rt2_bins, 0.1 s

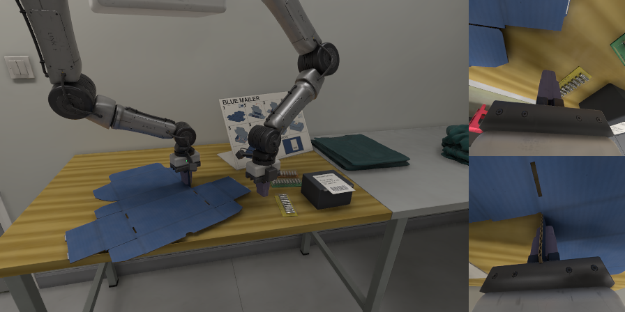R -67 53 25, -2 -1 -100, 6 -100 1, 2. L 178 211 50, 0 0 -100, 0 100 0, 0. Base. Camera 739 -236 480, -78 48 -40, 52 85 -1

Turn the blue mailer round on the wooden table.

0 132 130 128 128 128 118 255 128 128 128 128 128 128 254 128 128 128
